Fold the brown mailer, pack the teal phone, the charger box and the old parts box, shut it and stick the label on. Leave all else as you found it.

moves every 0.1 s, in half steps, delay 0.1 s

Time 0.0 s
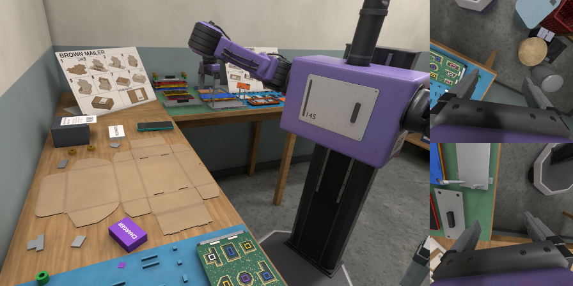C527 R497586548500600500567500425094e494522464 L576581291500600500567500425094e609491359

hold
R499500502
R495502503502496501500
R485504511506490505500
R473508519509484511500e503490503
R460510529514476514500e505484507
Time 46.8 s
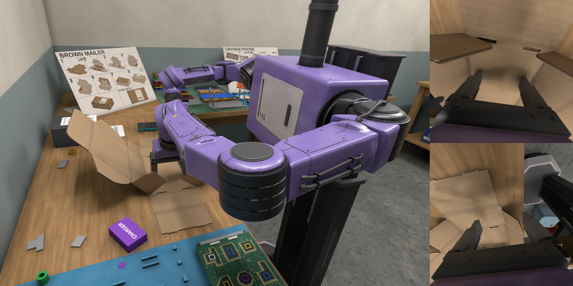C527 R471609458513593466594500535088e516561544 L473615410490596526406500465080e516554322

R440490444509500505500
R452496433509500505490
R476508420513500506500
R497518422513500506496
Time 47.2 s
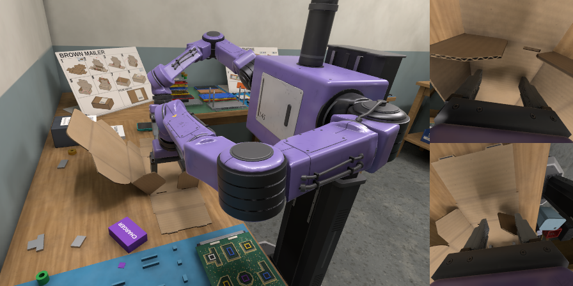C527 R463607449511595472594500535057e499532535 L473615410490596526406500465080e516554322

R509522437
R497518479500500503500
R468512535490502497500
R441506583484502494511e548572574
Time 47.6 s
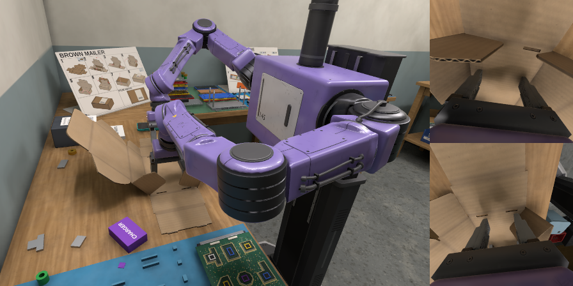C527 R464610441509597477594500535053e490522523 L473615410490596526406500465080e516554322

R428502614482502493500
R437500606487500494518
R460500573
R480502536
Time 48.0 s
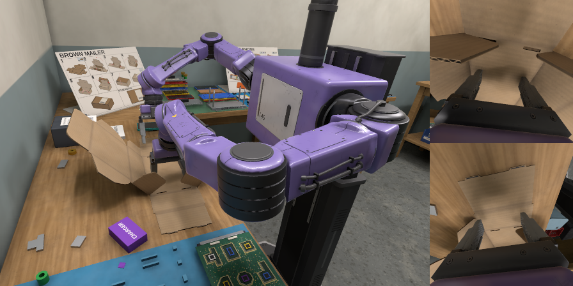C527 R453610457512594468594500534080e498533535 L473615410490596526406500465080e516554322

hold
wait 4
R496502499
hold
R494502500
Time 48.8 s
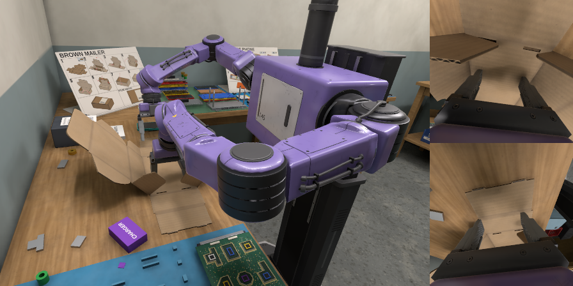C527 R452610460512594468594500535080e500536537 L473615410490596526406500465080e516554322

hold
hold
hold
R467502499497500500503
R439500495496500499514
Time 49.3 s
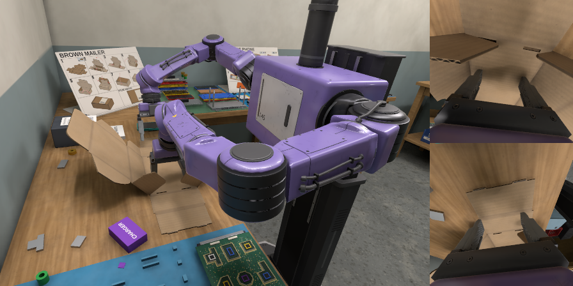C527 R452610460512594468594500535080e500535536 L473615410490596526406500465080e516554322

R411500485496500499500
R406498466494500498500
R440498434
R489496417497500500500
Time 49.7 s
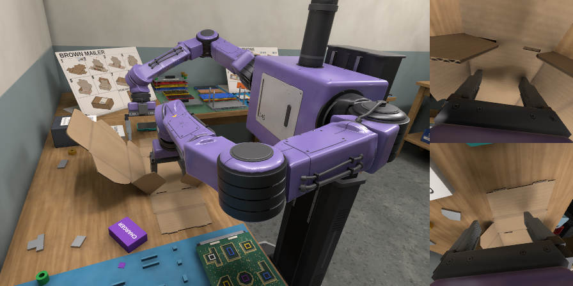C527 R441610458513593466594500535094e492530529 L473615410490596526406500465080e516554322

R549490445506500502500e499478489
R591484488513500506494e538486532
R603478521519500508500e557490550
R596482526520500507492e552492544
